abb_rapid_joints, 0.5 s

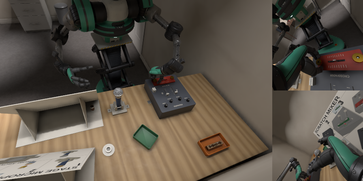R joints -37 26 32 127 142 -32 -4, 393 -299 213, 45 88 16, 89 -46 0, 96, tips 15 -12 123, 21 106 124, 4 106 125, -13 107 122, -28 104 102. L joints 86 19 -81 61 108 -108 -121, 494 85 101, 0 -1 -100, 98 22 0, 33, tips 16 -23 124, 24 -71 125, 6 -72 126, -10 -41 62, -22 -40 55. Torso joints 219. Base. Camera 978 -385 744, -54 37 -76, 48 87 8
T_ROB_R: MoveAbsJ [-36.9,26.1,32.2,127.4,141.5,-32.2,-3.6], vmax, fine, tool0;
T_ROB_R: g_MoveTo 96.0;
T_ROB_R: Set_thumb [14.9,-12.0,123.1];
T_ROB_R: Set_index [21.1,105.6,124.2];
T_ROB_R: Set_middle [3.9,106.3,125.3];
T_ROB_R: Set_ring [-12.6,106.7,121.6];
T_ROB_R: Set_little [-28.1,104.4,102.2];
T_ROB_L: MoveAbsJ [85.8,19.3,-81.3,61.4,108.3,-108.4,-121.4], vmax, fine, tool0;
T_ROB_L: g_MoveTo 33.3;
T_ROB_L: Set_thumb [15.7,-22.9,124.3];
T_ROB_L: Set_index [23.7,-70.7,125.1];
T_ROB_L: Set_middle [6.2,-71.7,125.7];
T_ROB_L: Set_ring [-9.8,-40.8,62.1];
T_ROB_L: Set_little [-21.8,-39.9,54.8];
Set_torso [219.4];
Set_base [0.0,0.0,0.0];

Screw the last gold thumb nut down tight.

T_ROB_R: MoveAbsJ [-36.9,26.1,32.2,127.4,141.6,-32.3,-3.6], vmax, fine, tool0;
T_ROB_L: MoveAbsJ [81.6,37.0,-77.7,81.5,112.3,-80.6,-79.0], vmax, fine, tool0;
T_ROB_L: g_MoveTo 33.5;
T_ROB_L: Set_thumb [16.0,-22.6,124.3];
T_ROB_L: Set_index [23.6,-70.9,125.1];
T_ROB_L: Set_middle [6.2,-72.0,125.7];
T_ROB_L: Set_ring [-9.8,-40.4,65.5];
T_ROB_L: Set_little [-20.6,-37.8,57.6];
